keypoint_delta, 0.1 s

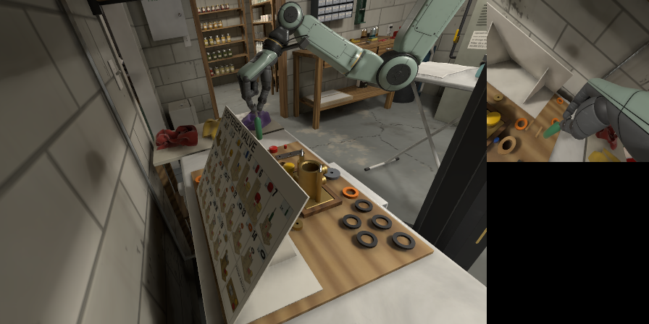R 10 242 686, -6 100 -2, -92 -7 -38, 0, tips 19 46 148, 22 67 150, 8 53 77, -13 50 69. Base. Camera 476, -7 55 83, 99 13 0

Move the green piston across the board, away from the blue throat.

R475522518499499499498499502t501509497i501492498m500500500r500501499 B500500500
